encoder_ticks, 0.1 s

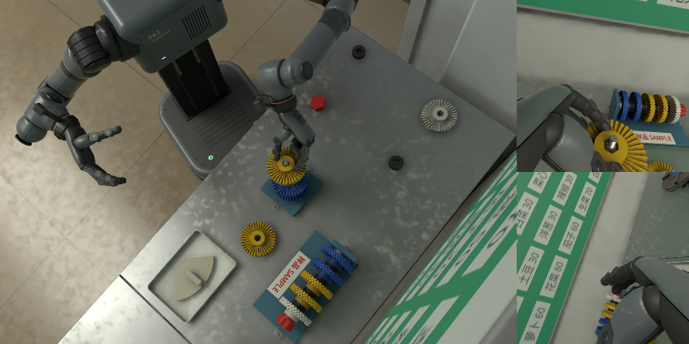R joints -26 33 60 143 -88 60 -88, 380 -307 390, 64 77 6, 74 -59 -34, 96, tips 17 -13 122, 29 106 124, 6 107 125, -18 107 121. L joints 51 54 -33 116 -136 77 -74, 577 33 228, 29 -62 -73, -86 -50 9, 23, tips 18 -17 124, 26 -70 125, 6 -45 63, -14 -43 57. Torso joints 580. Base. Camera 978 -137 1534, -31 7 -95, 55 82 -12
1757,2422,2733,3675,1045,2732,1043,96,17,-13,122,29,106,124,6,107,125,-18,107,121,2625,2657,1669,3370,504,2924,1204,23,18,-17,124,26,-70,125,6,-45,63,-14,-43,57,580,0,0,2048

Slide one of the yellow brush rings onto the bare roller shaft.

1757,2422,2733,3675,1045,2733,1042,96,17,-13,122,29,106,124,6,107,125,-18,107,121,2581,2655,1634,3374,453,2876,1223,8,20,-26,122,25,-61,123,6,-44,64,-14,-43,57,580,0,0,2048
